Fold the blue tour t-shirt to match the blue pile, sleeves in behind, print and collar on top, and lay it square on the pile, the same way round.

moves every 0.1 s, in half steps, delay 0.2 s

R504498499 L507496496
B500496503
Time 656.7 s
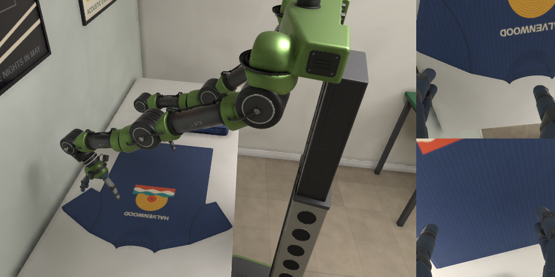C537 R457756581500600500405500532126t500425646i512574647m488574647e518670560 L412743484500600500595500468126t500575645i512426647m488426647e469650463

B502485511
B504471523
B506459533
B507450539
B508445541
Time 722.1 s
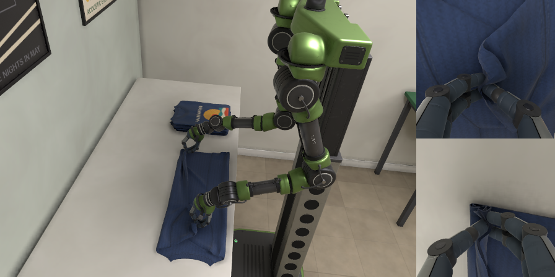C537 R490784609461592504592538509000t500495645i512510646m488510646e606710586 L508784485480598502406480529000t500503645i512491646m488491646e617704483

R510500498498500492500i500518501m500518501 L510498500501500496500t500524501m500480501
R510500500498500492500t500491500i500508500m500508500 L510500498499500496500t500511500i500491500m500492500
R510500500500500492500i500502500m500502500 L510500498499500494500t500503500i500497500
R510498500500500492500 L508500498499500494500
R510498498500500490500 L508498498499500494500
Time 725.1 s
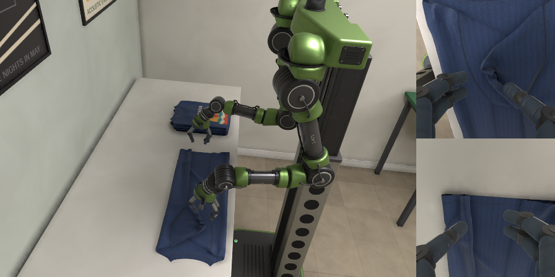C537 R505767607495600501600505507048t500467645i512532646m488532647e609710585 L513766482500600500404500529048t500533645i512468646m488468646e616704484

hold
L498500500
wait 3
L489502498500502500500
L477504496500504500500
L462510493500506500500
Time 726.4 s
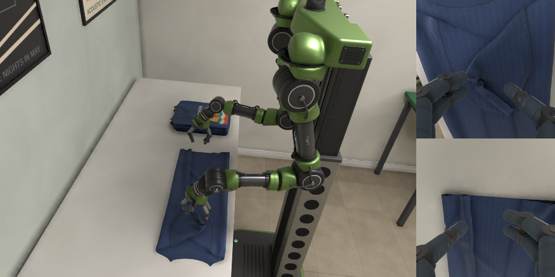C537 R505767607495600501600505507048t500467645i512532646m488532647e609710585 L504769481500600499406500534048t500533645i512468646m488468646e607707484

L462544505500512500500
L469548508500510500500
L486550511500508500500
L504546511
L527536513
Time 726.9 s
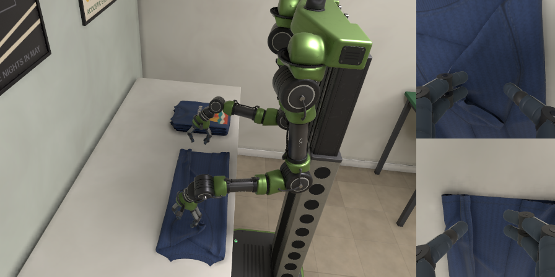C537 R505767607495600501600505507048t500467645i512532646m488532647e609710585 L495778482500600500409500542048t500533645i512468646m488468646e597710483

L545524511
L557512511
L562506512
L564502512
L564502512
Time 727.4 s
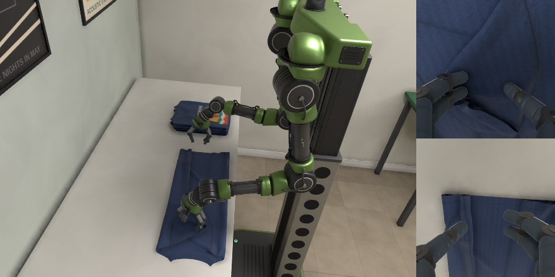C537 R505767607495600501600505507048t500467645i512532646m488532647e609710585 L502784484500600500410500543048t500533645i512468646m488468646e601709483

L562500512
L562500512
L562500512
L562498512500502500500
L557488511500504498500
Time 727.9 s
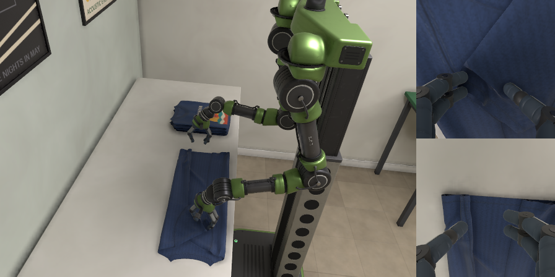C537 R505767607495600501600505507048t500467645i512532646m488532647e609710585 L515785487500600500410500543048t500533645i512468646m488468646e613705482

L549476511501508494500
L533460512501516494500
L517450515501522496500
L503444516500526498500
L491444518500528500500
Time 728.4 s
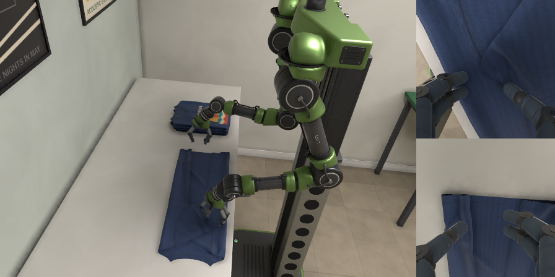C537 R505767607494600501600505507048t500467645i512532646m488532647e609710585 L525780490502600500412502548048t500533645i512468646m488468646e622701481

L481448518500528500500
L477454517502526500500
L478464513502520498500
L481474508502514500500
hold
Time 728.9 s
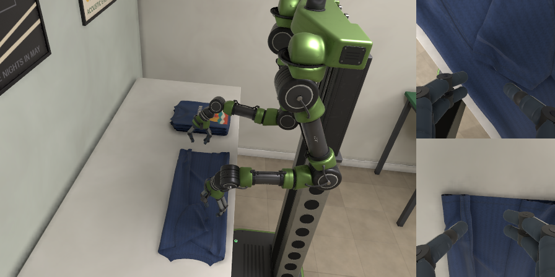C537 R505767607495600501600505507048t500467645i512532646m488532647e609710585 L523770493502600499424502565048t500533645i512468646m488468646e621702480

hold
hold
hold
B500498504
B499491514
B497481529
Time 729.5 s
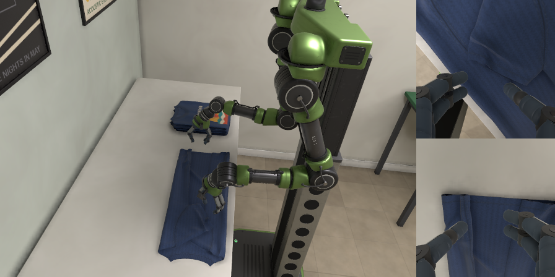C537 R505767607495600501600505507048t500467645i512532646m488532647e609710585 L521767494502600500427502568048t500533645i512468646m488468646e618703480

B495472543
R504500507498500500500 L504496509 B494464555
L504496507498500500500 B494459564
B495455570
B495454572
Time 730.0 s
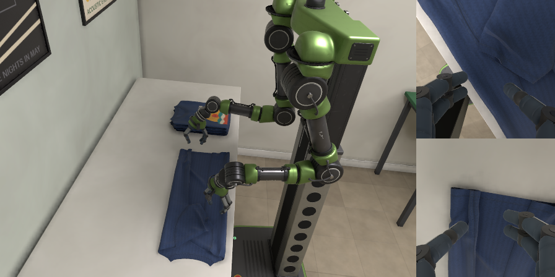C537 R499767606494600501598505519048t500467645i512532646m488532647e605710596 L529767495502600500419502558048t500533645i512468646m488468646e627703493

B494456570
B495460564
R500500498 B496465555
B496472544
B496481530
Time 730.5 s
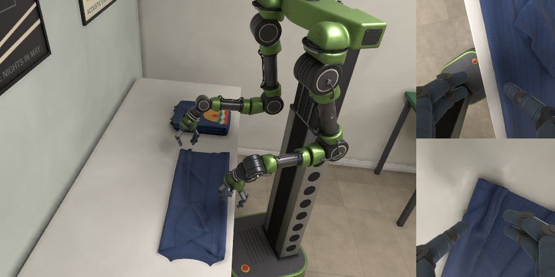C537 R488767601495600499590505544048t500467645i512532646m488532647e593710619 L545767502502600500407502535048t500533645i512468646m488468646e640703525

B498491515
hold
hold
hold
hold
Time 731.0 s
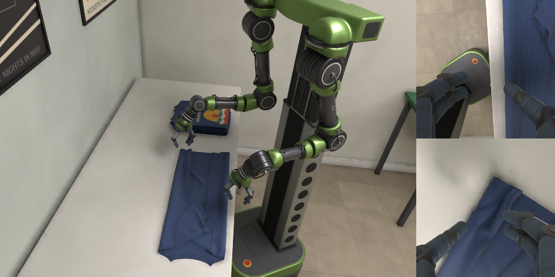C537 R484767599495600498585505553048t500467645i512532646m488532647e586710626 L550767505502600500404502526048t500533645i512468646m488468646e643703538

hold
R501500506500494500500 L496498521500508500500
R502500508500488500500 L493500538500516500500
R502500510502480498500 L488500562500526502500
R502500512502476498500 L487500578500534502500
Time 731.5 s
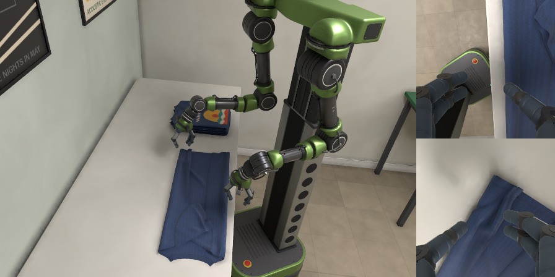C537 R484767598495600498585505553048t500467645i512532646m488532647e586710626 L550767505502600501404502527048t500533645i512468646m488468646e643703537

R503500514502472498500 L485500591500540502500
R503500516502472498500 L484502595500542502500
R503502516502470498500 L483502599502542502500
R503502516502472498500 L483502599502540502500
R503504514502472498500 L485502601502540502500
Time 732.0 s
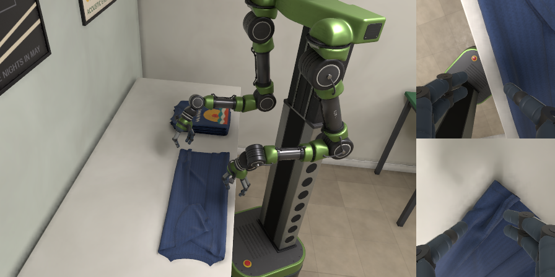C537 R485767601496600499574504567048t500467645i512532646m488532647e585710624 L547767521502600499413502550048t500533645i512468646m488468646e646703525

R503504514502472498500 L487502600502542502500
R505506513502472498500 L487502600502542502500
R505506513502472498500 L490504602502542500500
R504506511502472498500 L490504604500540500500
R502506512500472498500 L490504604500540500500
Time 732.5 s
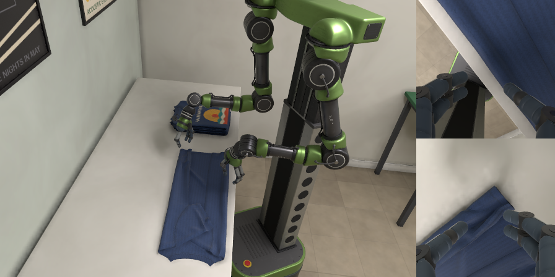C537 R485768604498600499559502581048t500467645i512532646m488532647e583711622 L544768542500600499432501573048t500533645i512468646m488468646e640706513

R502508512500472498500 L492504604502542500500
R502508512500474498500 L492504604502542500500
R504508509500474500500 L495504605502542500500
R506510509500474500500 L495506605502542500500
R505516507500474500500 L496514605502540500500
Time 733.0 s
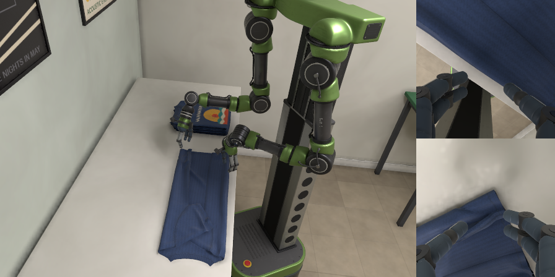C537 R486770606500600499541501591048t500467645i512532646m488532647e579711621 L541769564500600499457501590048t500533645i512468646m488468646e626710510

R504522507500474500500 L498522604502540500500
R504532507500476500500 L500534604502538500500
R503536505500478500500 L500542600502538500500
R505540505500480500500 L500544594502536500500
R505538503500480500500 L501542586502532500500
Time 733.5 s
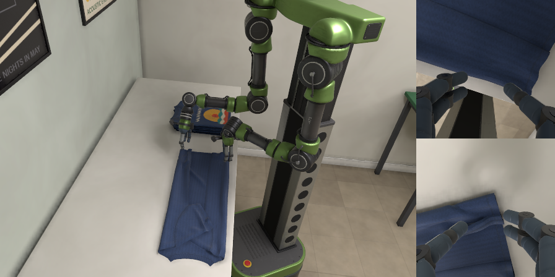C537 R486774608500600499523501597048t500467645i512532646m488532647e576712621 L540773586500600499486501599048t500533645i512468646m488468646e610712516

R505532503500484500500 L502534569502524502500
R502522502500490500500 L504526548500518502500
L504516528
hold
hold
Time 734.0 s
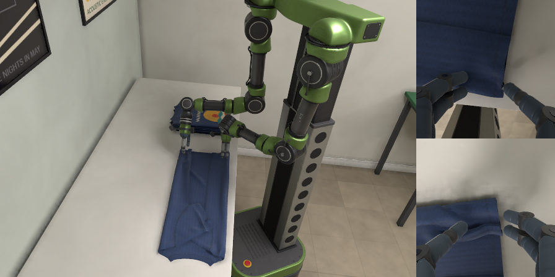C537 R486781609500600499510501599048t500467645i512532646m488532647e573712621 L540781603500600499507501600048t500533645i512468646m488468646e600712526

L502498500502500500500
hold
hold
hold
hold
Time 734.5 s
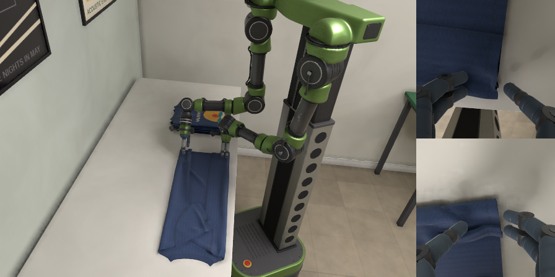C537 R486782609500600499510501600048t500467645i512532646m488532647e573712621 L540782605500600500509500600048t500533645i512468646m488468646e599712527

hold
R504498497 L504498497
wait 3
R504506497502498500500 L503508495
R503514495 L503514493
R501520496 L503520493
R501522494 L501520494
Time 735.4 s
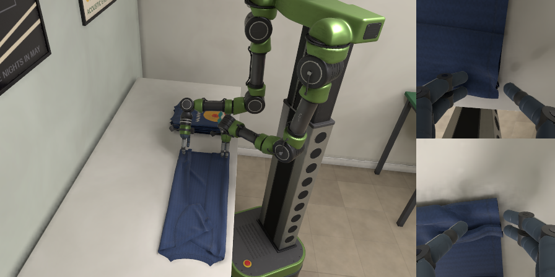C537 R487782609500600500510500600048t500467645i512532646m488532647e573712621 L540782605500600500509500600048t500533645i512468646m488468646e599712527

R501518496 L501518496
R502512498500500502500 L502514498
R502506500
hold
L502500500
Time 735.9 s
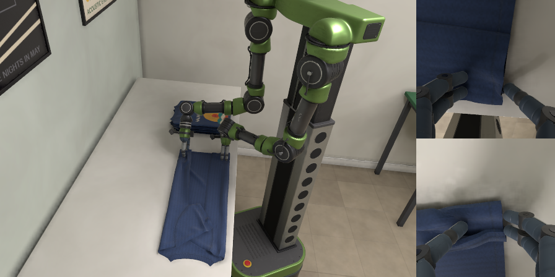C537 R486786608500600500509500600048t500467645i512532646m488532647e572712621 L540786603500600500509500600048t500533645i512468646m488468646e599712527

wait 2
R502500500 L502502500
R502502500 L502504500
R502504500 L502506500
R502506500 L502506500
R502506500
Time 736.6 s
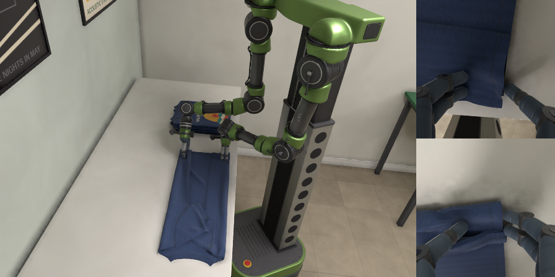C537 R487787608500600500509500600048t500467645i512532646m488532647e572712621 L540787604500600500509500600048t500533645i512468646m488468646e598712527

R502506500 L502504500
Li500501501
L502504500
Lm500501501
Rt500500501
hold
